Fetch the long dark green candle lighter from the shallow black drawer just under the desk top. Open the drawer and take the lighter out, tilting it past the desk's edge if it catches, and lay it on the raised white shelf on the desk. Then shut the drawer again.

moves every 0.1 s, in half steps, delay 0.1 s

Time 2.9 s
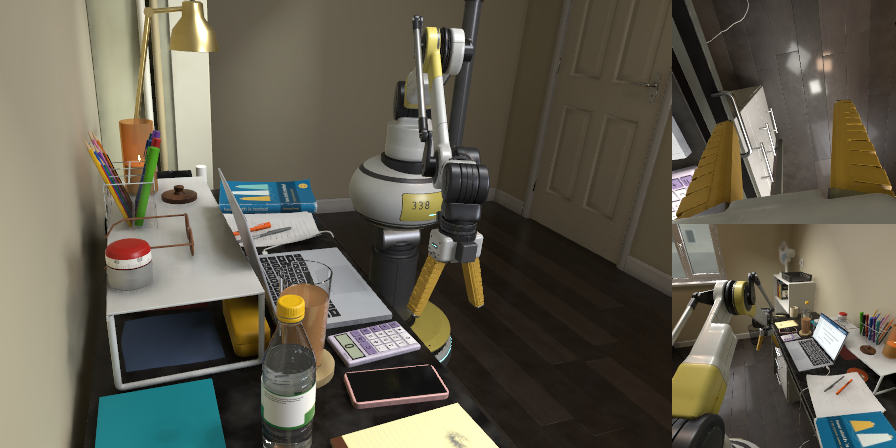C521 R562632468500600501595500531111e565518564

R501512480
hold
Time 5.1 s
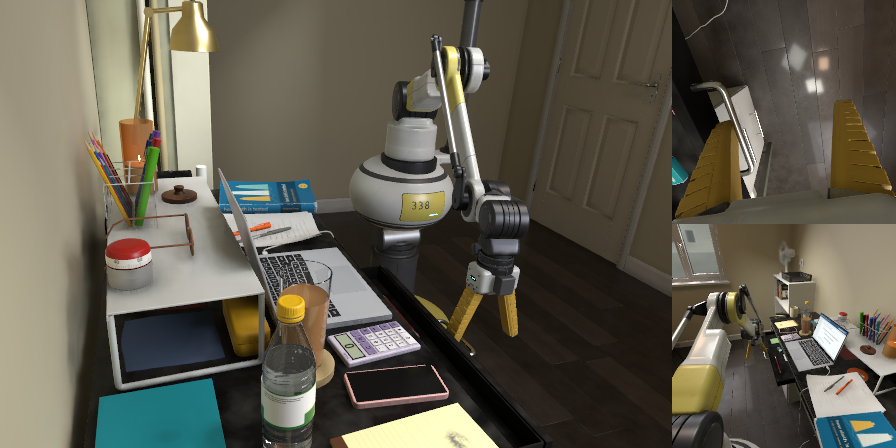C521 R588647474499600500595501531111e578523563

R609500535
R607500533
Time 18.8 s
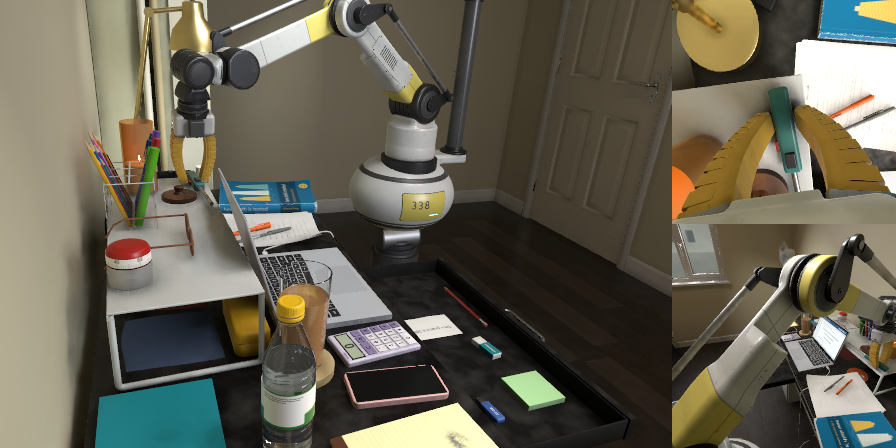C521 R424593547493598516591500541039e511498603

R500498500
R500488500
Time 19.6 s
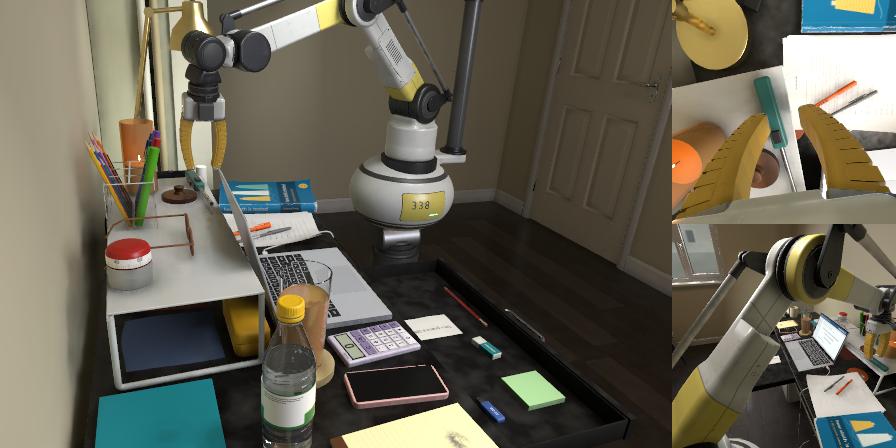C521 R433583544492599512595503532039e518490606

R604518475489528505500
R608524477488528503500
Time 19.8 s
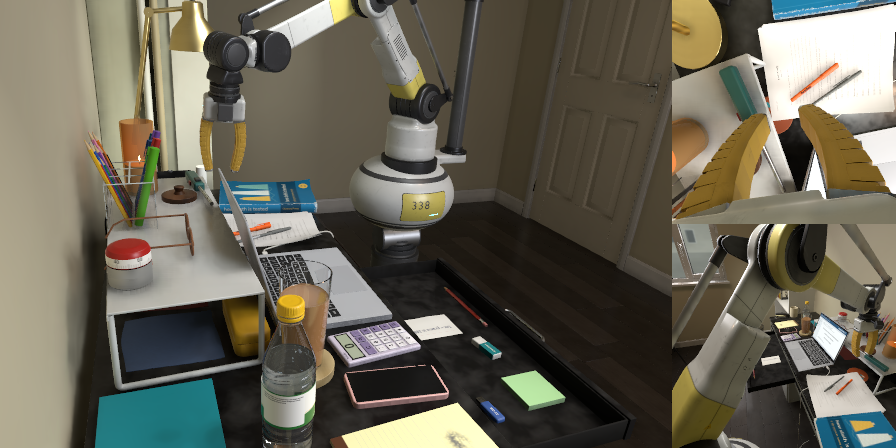C521 R448584540491599509598507518039e528483608

R606526478489528502461
R602528479489528502500
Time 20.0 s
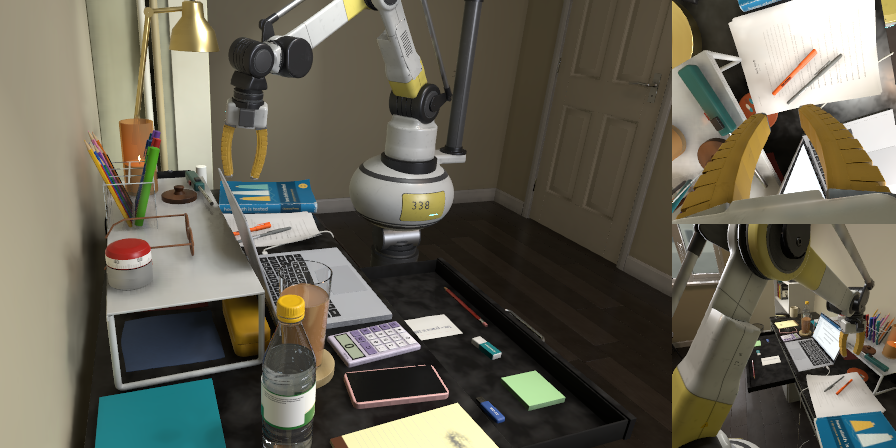C521 R457586538490599506599509510039e531481609

R603528478489528502500
R605528479489528502500
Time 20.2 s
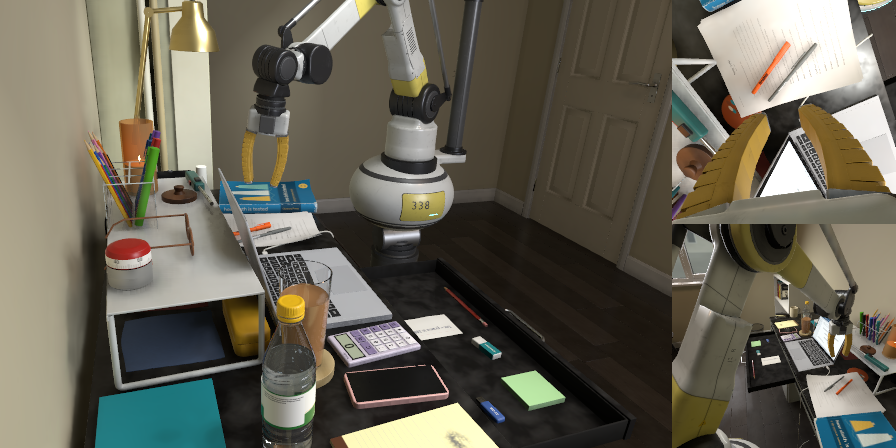C521 R468590536489599503599511499038e536478610

R605530479489526502500
R602532479491526501500
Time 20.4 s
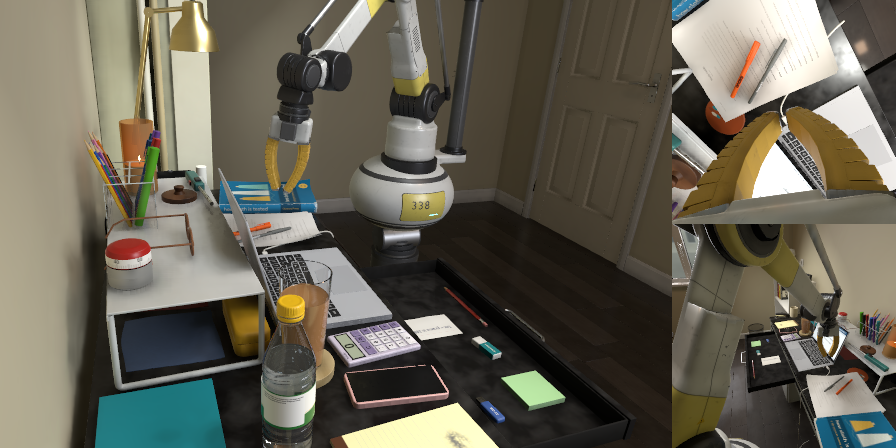C521 R480593533487599500598513488000e541476610

R602532479491526501500
R602532479489526502500
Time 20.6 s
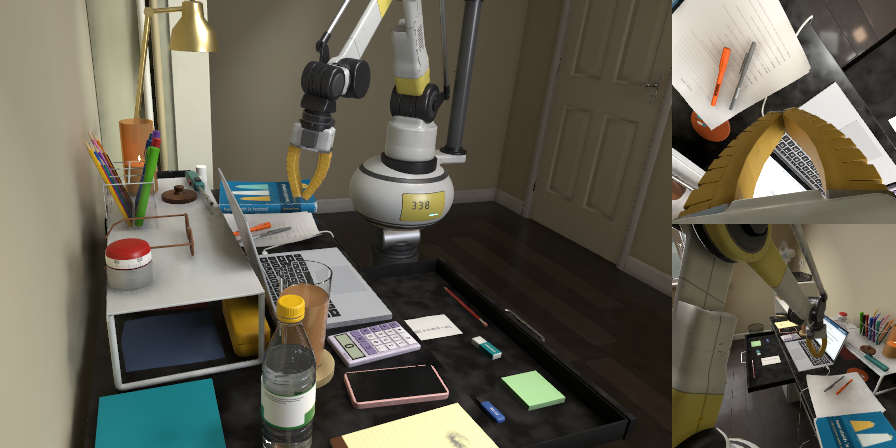C521 R494597530485599498596514475000e547474609

R606532481489526502500
R603532481489526502500
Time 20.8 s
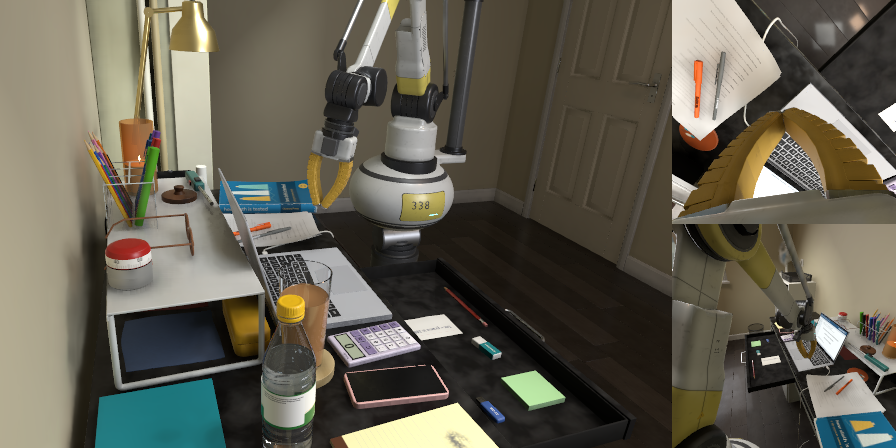C521 R505601528483598495593514465000e551474608

R603534481489526502500
R603532481489526502500
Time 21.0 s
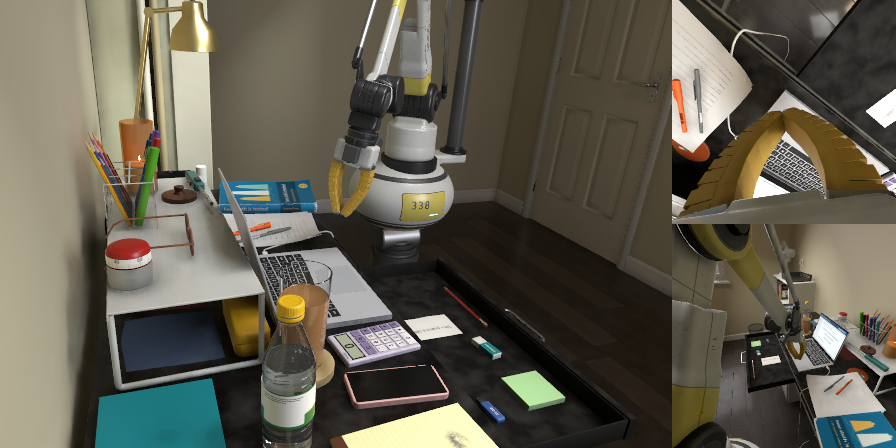C521 R514604527481598494589515457000e553474607

R600532480491526501500
R605534479491526501500
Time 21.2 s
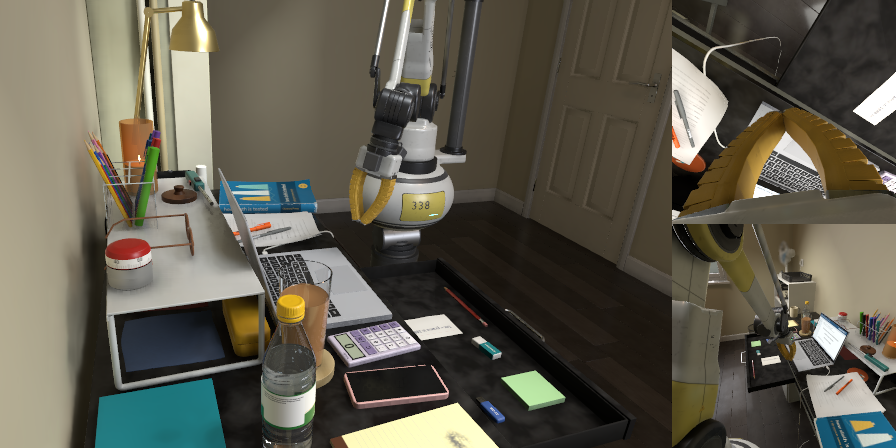C521 R528608524478597491583514446000e559476603

R605534479489526502500
R603532481489526502500
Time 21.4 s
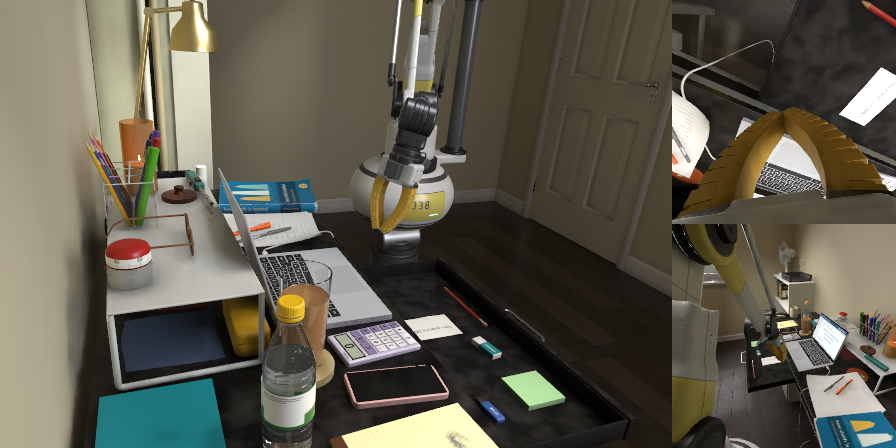C521 R537611522476597491578513439000e562476601

R605532479489528502500
R603532481489526502500
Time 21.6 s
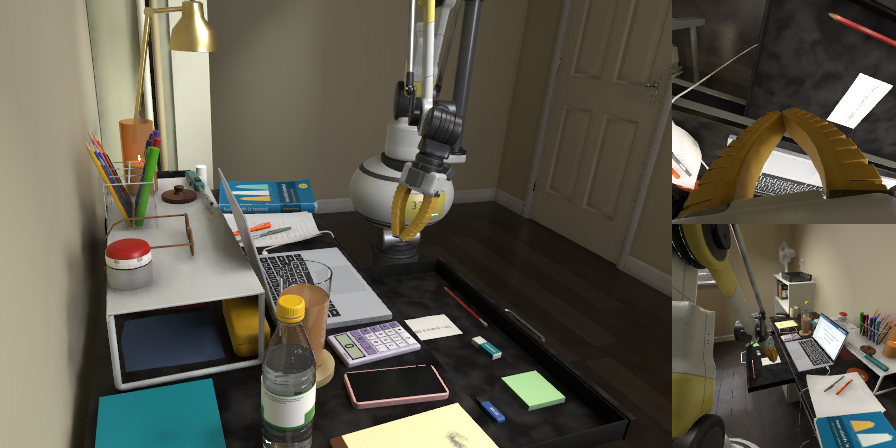C521 R548614520474596489572512431000e567479597

R601532482491526501500
R600532480491526501500
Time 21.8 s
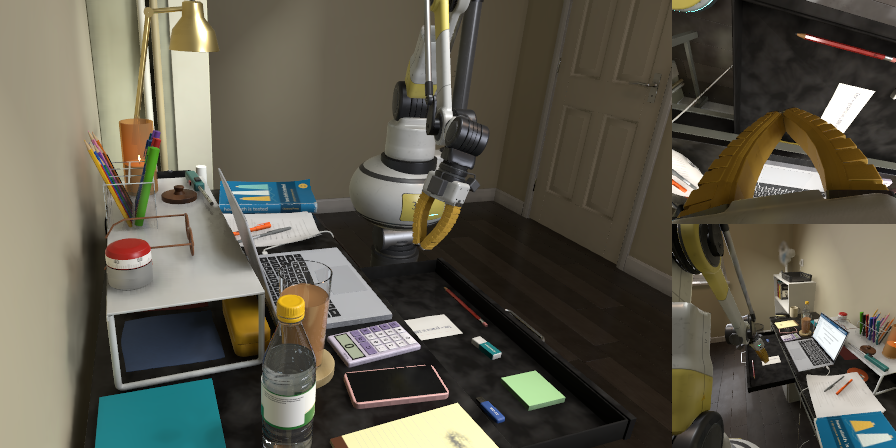C521 R560618518471595488564510424000e573482593

R602534479489526502500
R601534482489526502500
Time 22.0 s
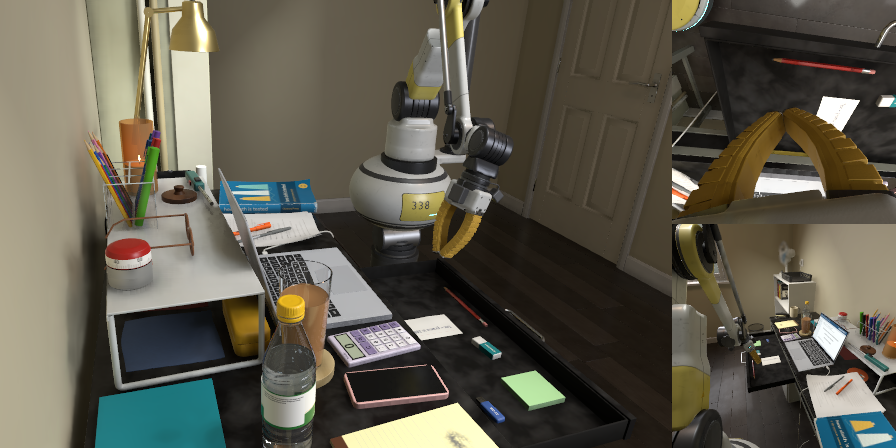C521 R571622515468594488556508417000e579485590

R603536481489526502500
R596544481491526501500
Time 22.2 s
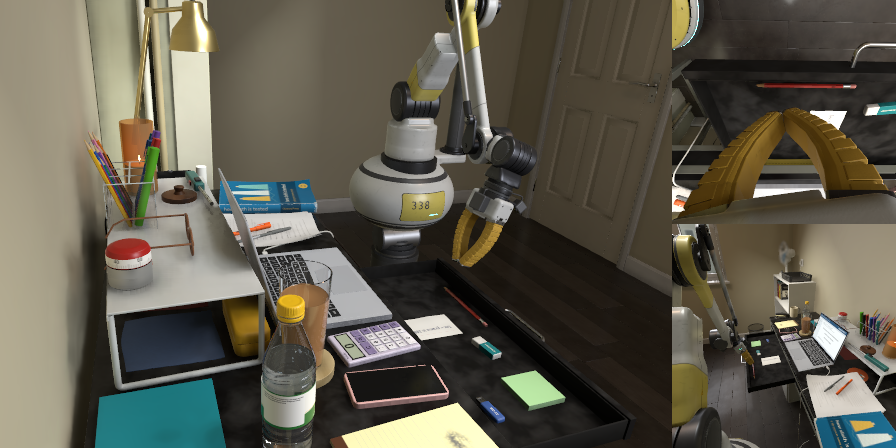C521 R583625513465593487547505412000e586490586

R580556482492522503500
R546570486494514502500
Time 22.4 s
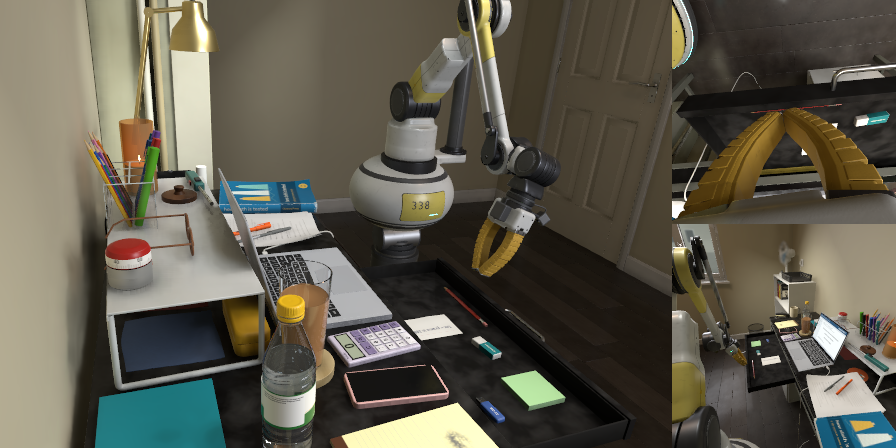C521 R593630511463592487538502407000e593496583

R515576490497508499500
R498560494
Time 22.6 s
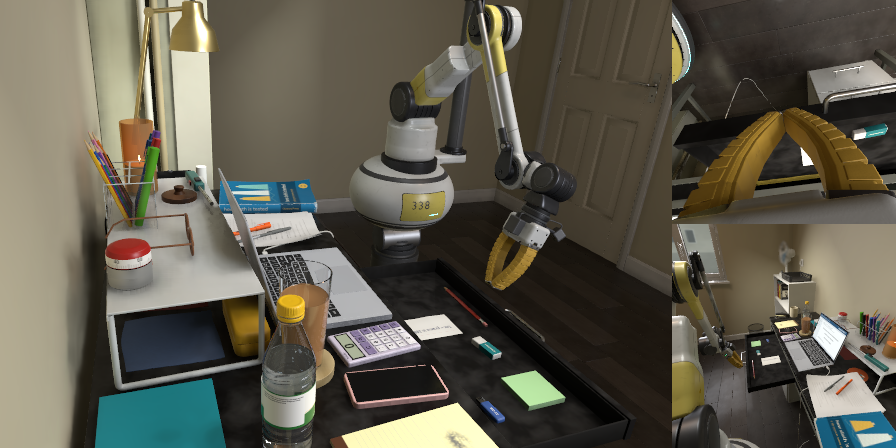C521 R599638510461591487532501405000e598503579

R495538496
R494514499
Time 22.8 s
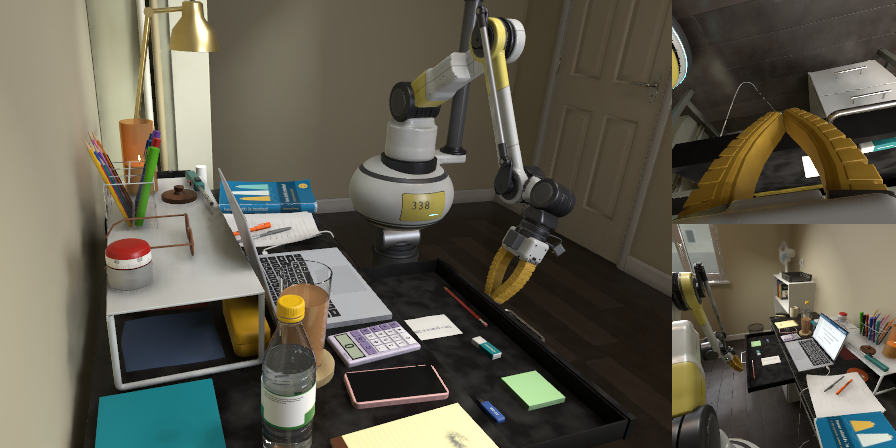C521 R599645509461591488531500405000e600509576

R497504499
hold
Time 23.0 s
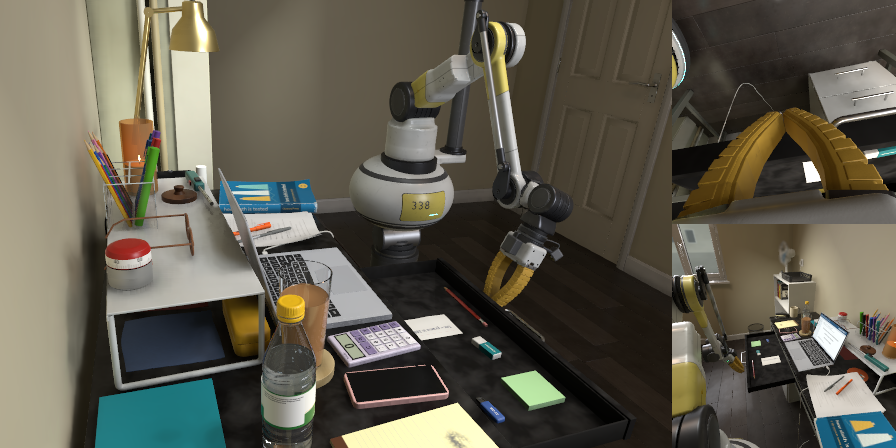C521 R599647509461591488531500405000e600510575

hold
R491500497
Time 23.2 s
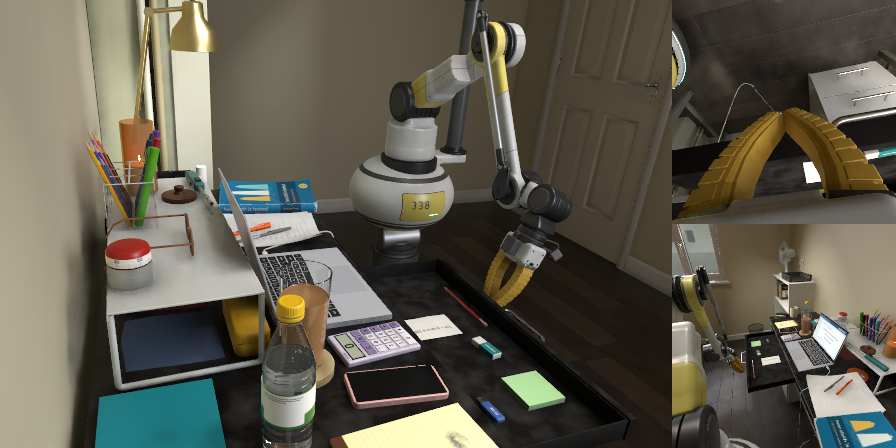C521 R599647509461591488531500405000e600510575

R481500494
R472500490
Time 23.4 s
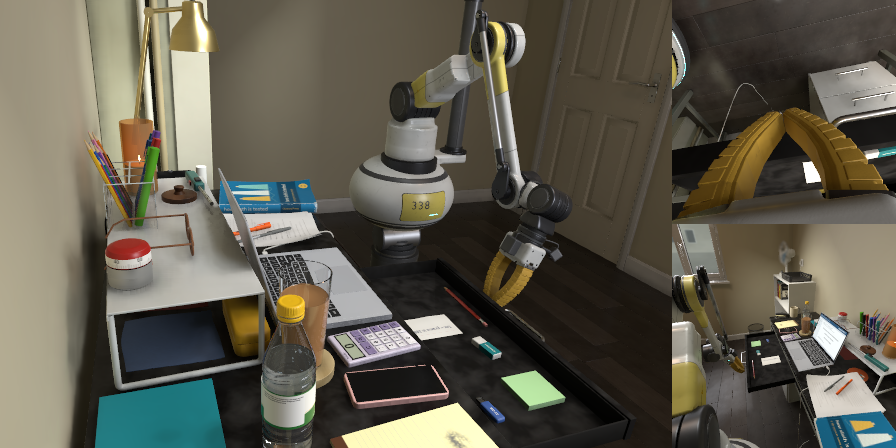C521 R598647508461591488531500405000e599510574

R465500488
R450500483
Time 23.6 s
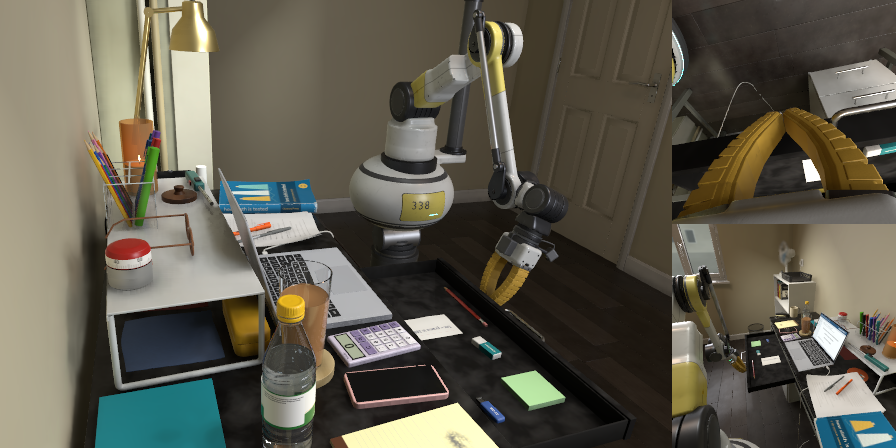C521 R595647507461591488531500405000e597510574

R432498479
R419498473
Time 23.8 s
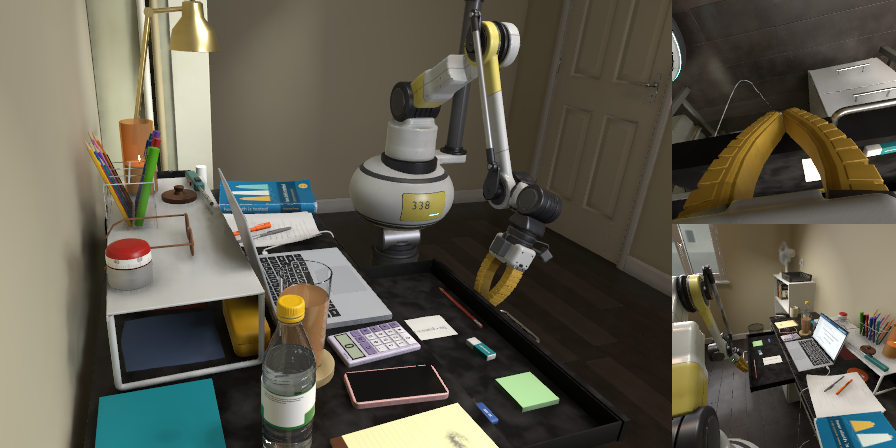C521 R589647505462591488531500405000e593510572

R406500469
R400500467
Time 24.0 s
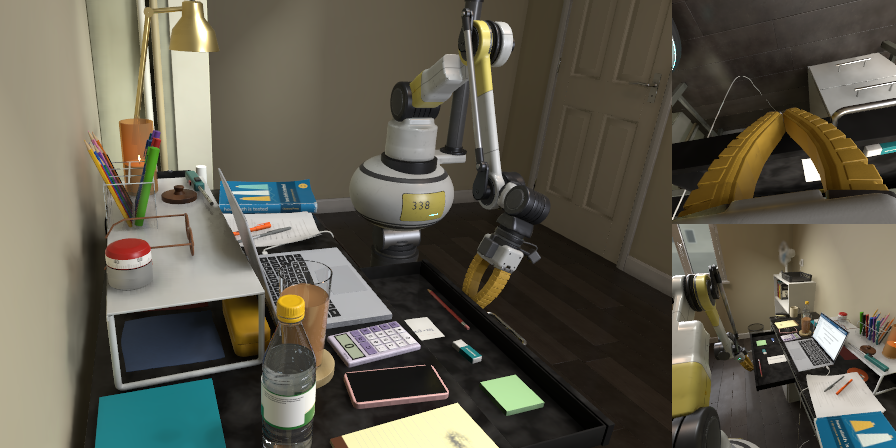C521 R580647502462592488531500405000e587510571

R398498468
R395500467
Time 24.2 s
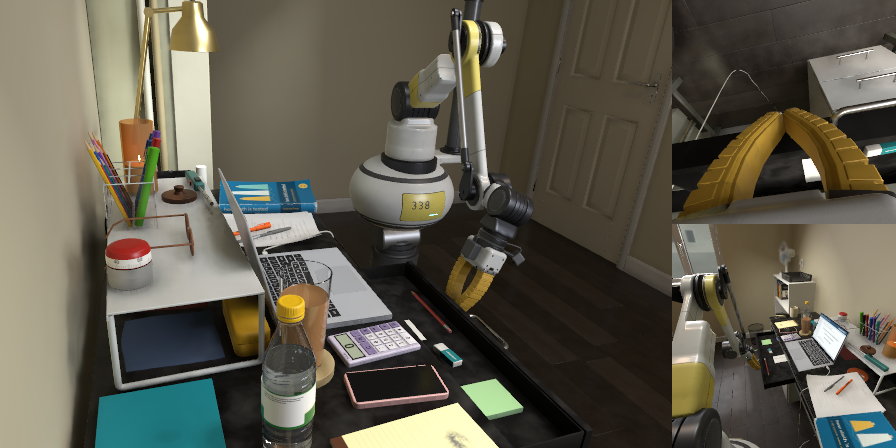C521 R572647500462592488531500405000e584510570

R394500466
R399498469
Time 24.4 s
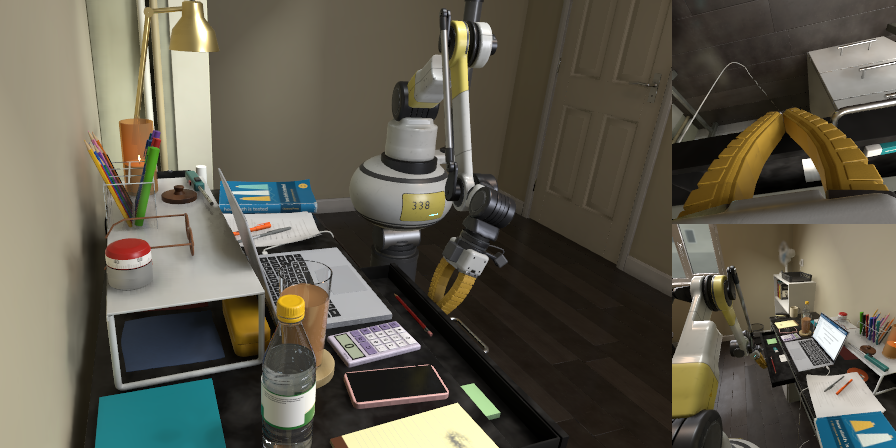C521 R558647495462592488531500405000e575511568

R401500468
R412500473
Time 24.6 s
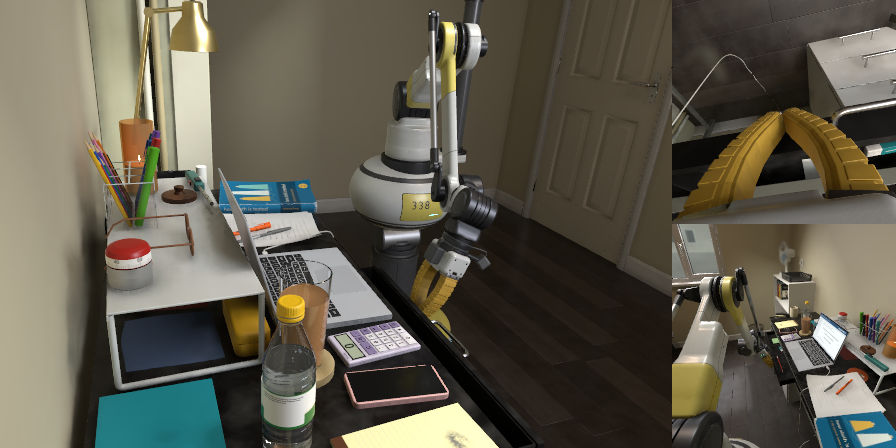C521 R551647493462592488531500405000e572512567

R428500479
R447500486
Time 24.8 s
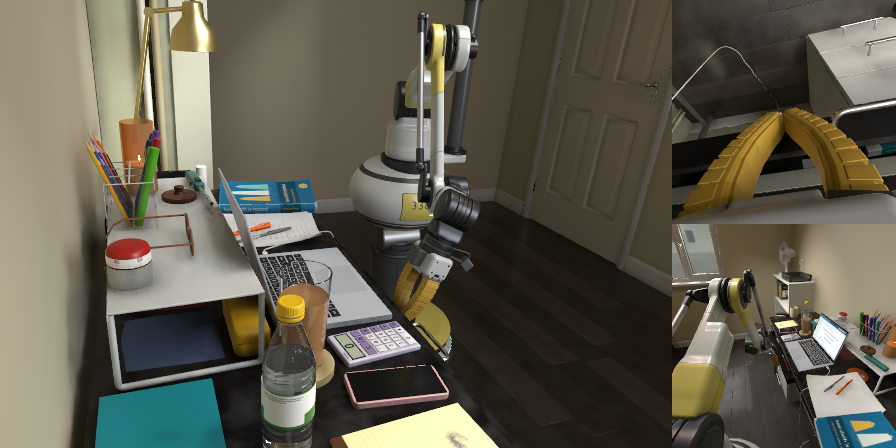C521 R540647489462592488531500405000e565514566

R463498492
R471498493
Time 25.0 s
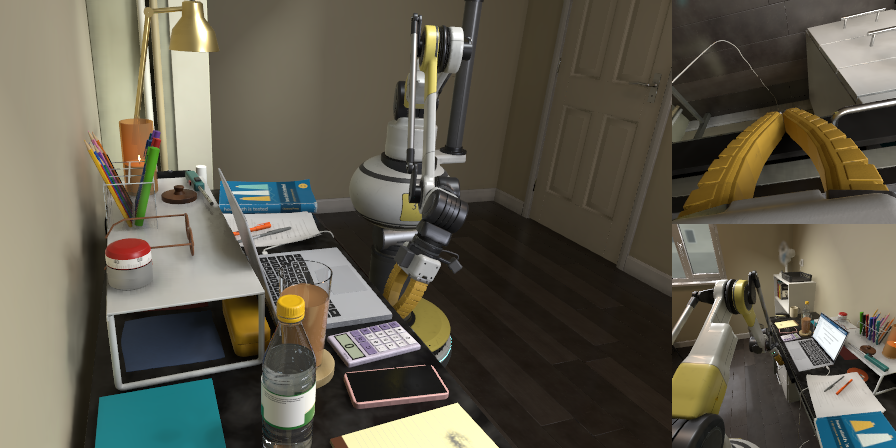C521 R535647488462592488531500405000e563514566

R477500494
R481500496
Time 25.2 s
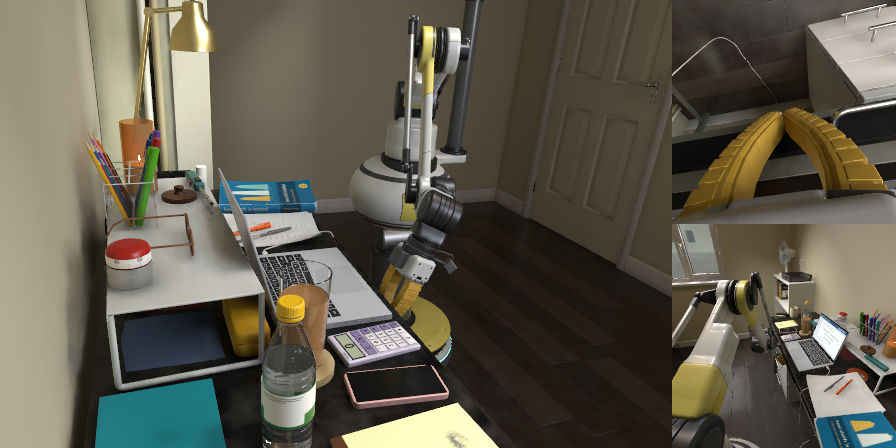C521 R533647487462592488531500405000e563515566

R483500497
R483498497
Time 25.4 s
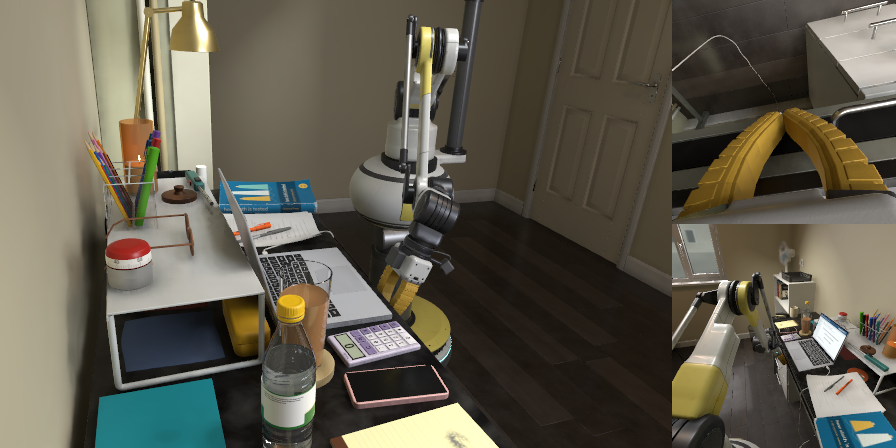C521 R532647487462592488531500405000e562515566

R486498497
R493496500
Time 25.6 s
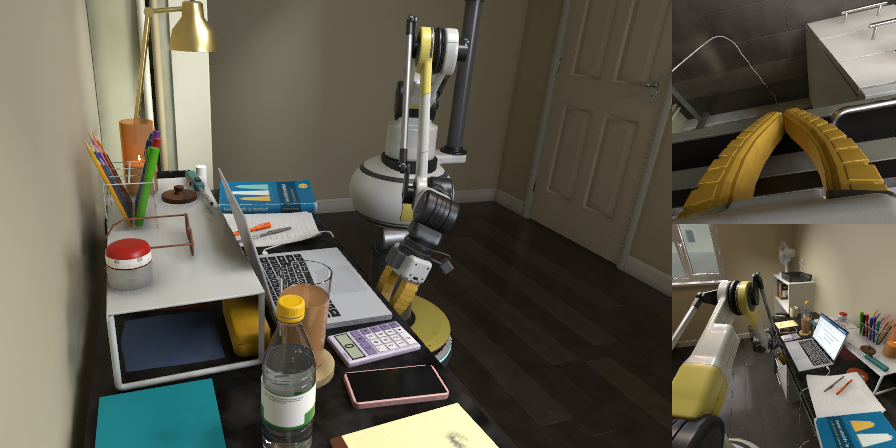C521 R532647487462592488531500405000e562515566

R502492503498500501540
R521480510498500501540
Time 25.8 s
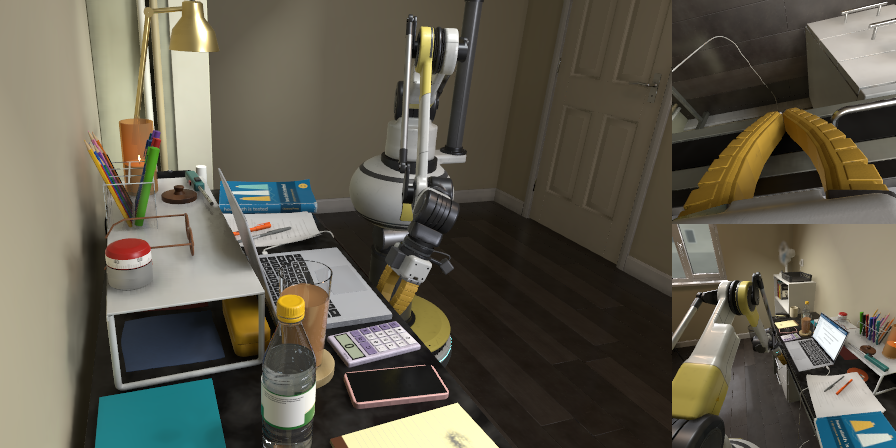C521 R532647487462592488531500405000e562515566

R542466515500500500540
R552448516501500502540
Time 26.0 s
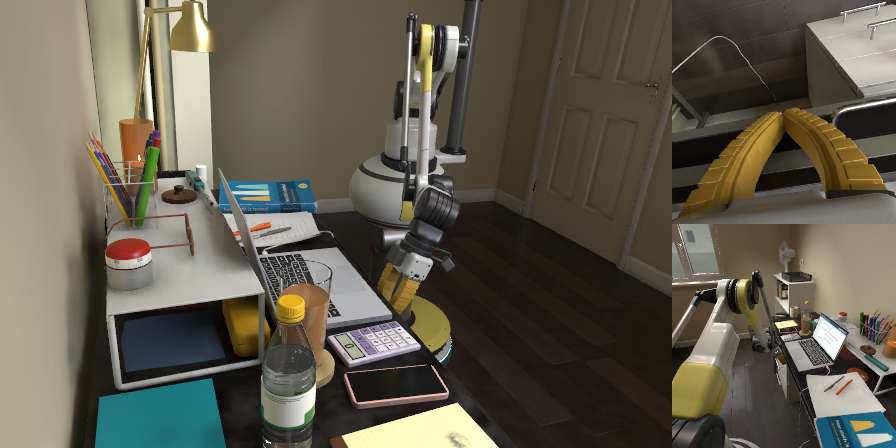C521 R535644488462591487531500405000e564511568

R549436515501500502540
R542438515500500500540
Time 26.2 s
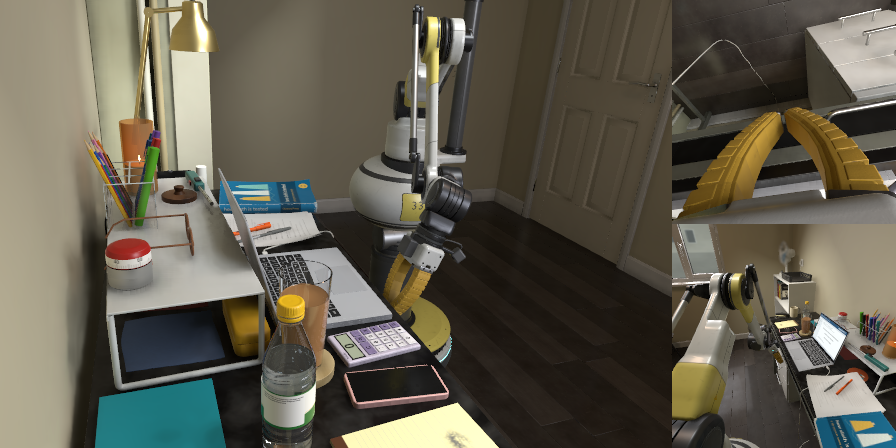C521 R539640489461591487531500405014e566508570

R535448512500500500531
R524464508
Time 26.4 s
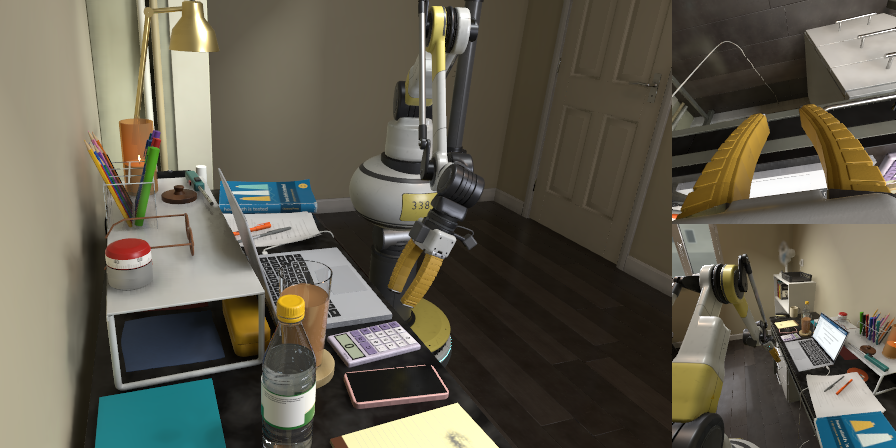C521 R545631491461591487531500405041e570500575

R512480504
R506492501
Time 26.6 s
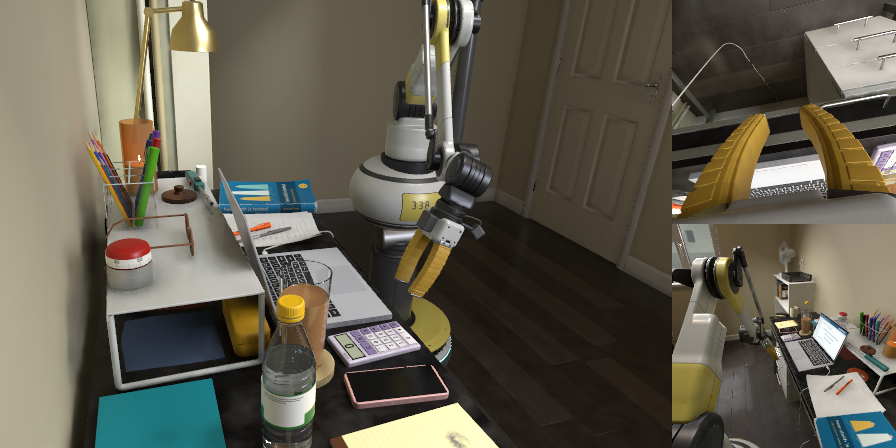C521 R547628492461591487531500405041e570499576

hold
hold
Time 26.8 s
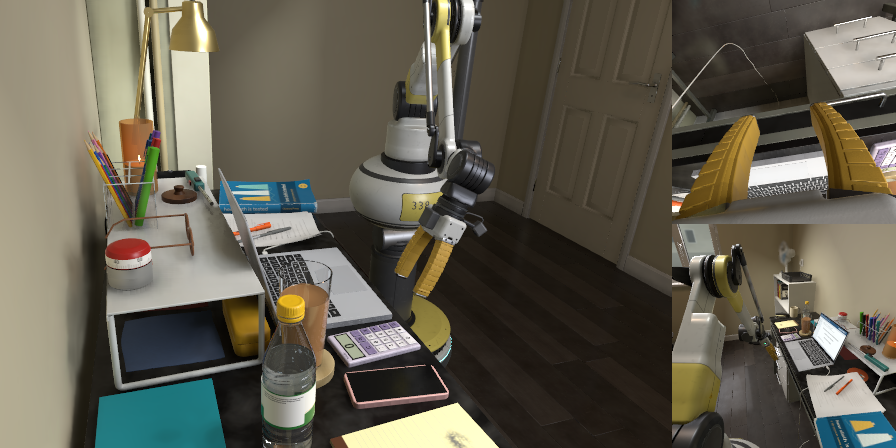C521 R548627492461591487531500405071e570498576

R500500500
hold
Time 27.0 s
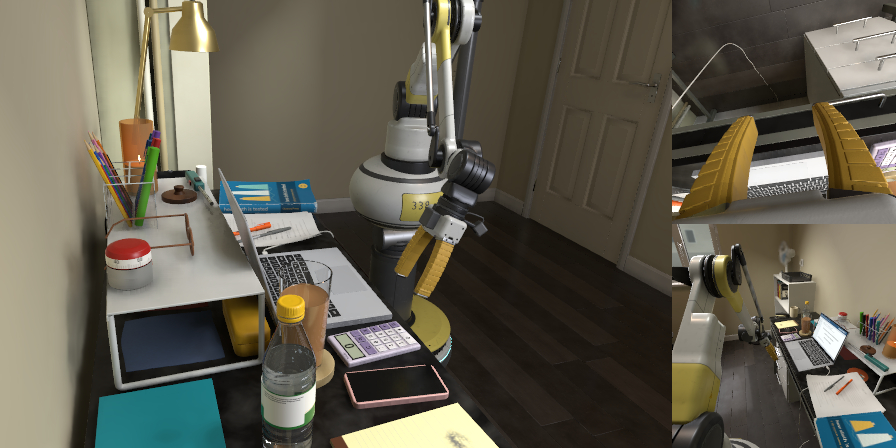C521 R548627492461591487531500405071e570498576

hold
hold
hold
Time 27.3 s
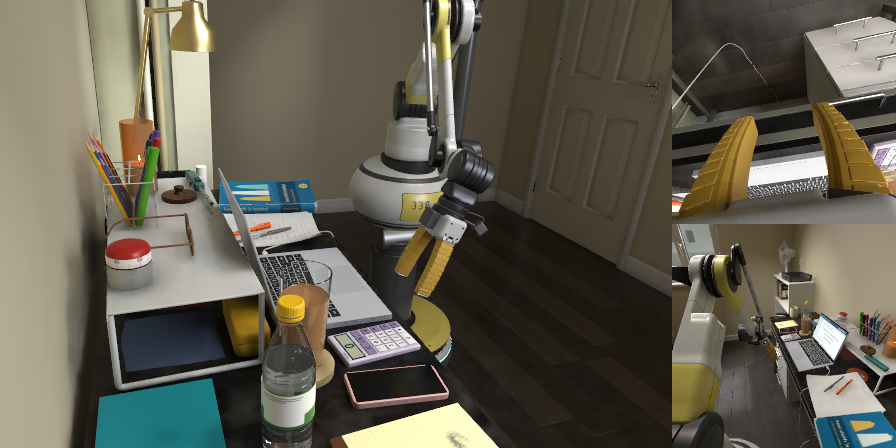C521 R548627492461591487531500405071e570498576

hold
hold
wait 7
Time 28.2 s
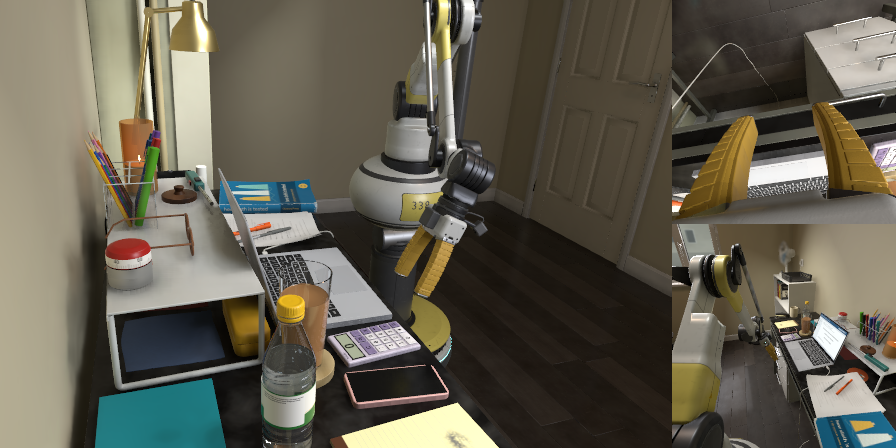C521 R548627492461591487531500405071e570498576

hold
hold
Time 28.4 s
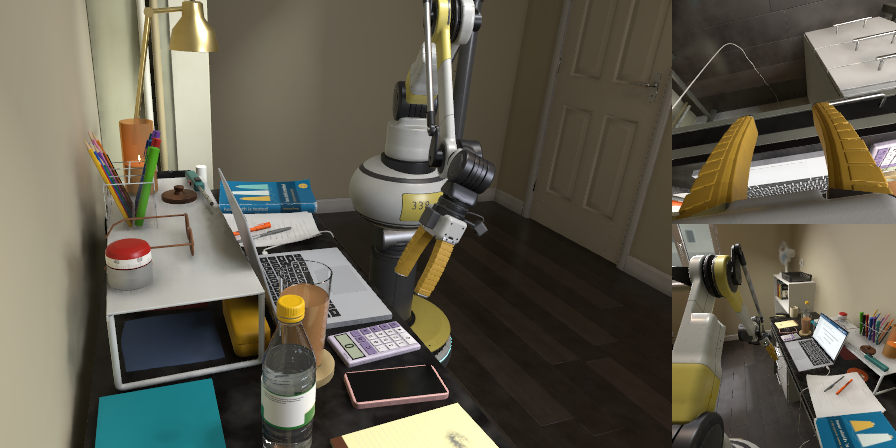C521 R548627492461591487531500405071e570498576

done
